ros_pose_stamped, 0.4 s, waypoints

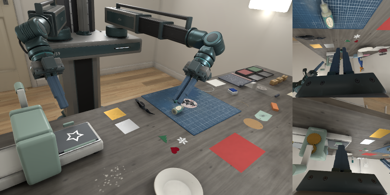R 595 -306 850, 69 10 -72, -13 99 1, 0. L 740 25 852, 11 -70 -71, 99 15 0, 8. Camera 1103 -417 1154, -68 56 -48, 60 80 9
right_pose: {position: {x: 0.5953, y: -0.3063, z: 0.8500}, orientation: {x: -0.060, y: 0.924, z: 0.029, w: 0.376}}
right_gripper: {position: 0.0000}
left_pose: {position: {x: 0.7399, y: 0.0252, z: 0.8520}, orientation: {x: 0.601, y: 0.701, z: -0.249, w: 0.291}}
left_gripper: {position: 0.0076}

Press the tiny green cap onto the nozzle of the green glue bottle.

right_pose: {position: {x: 0.6250, y: -0.2179, z: 0.8445}, orientation: {x: -0.060, y: 0.931, z: 0.028, w: 0.360}}
left_pose: {position: {x: 0.6951, y: 0.1414, z: 0.8527}, orientation: {x: 0.601, y: 0.701, z: -0.250, w: 0.292}}
left_gripper: {position: 0.0054}
